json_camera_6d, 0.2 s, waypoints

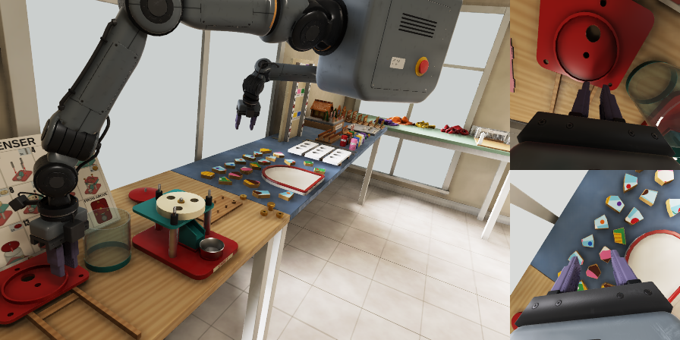R -49 -199 1453, -21 72 66, 96 2 29, 57. L -405 203 682, -12 93 34, 33 -29 90, 22. Base. Camera 550, 12 -93 -35
{"right": {"position": [-0.049, -0.199, 1.453], "rotation": [-0.199, -0.692, 0.694, 0.957, 0.017, 0.291], "gripper": 0.057}, "left": {"position": [-0.405, 0.203, 0.682], "rotation": [-0.936, -0.225, 0.272, 0.330, -0.289, 0.899], "gripper": 0.022}, "base": [0.000, 0.000, 0.000]}

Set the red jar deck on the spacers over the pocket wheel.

{"right": {"position": [-0.049, -0.199, 1.453], "rotation": [-0.194, -0.693, 0.695, 0.958, 0.019, 0.287], "gripper": 0.057}, "left": {"position": [-0.446, 0.193, 0.698], "rotation": [-0.992, -0.118, -0.040, 0.003, -0.342, 0.940], "gripper": 0.022}, "base": [0.000, 0.000, 0.000]}
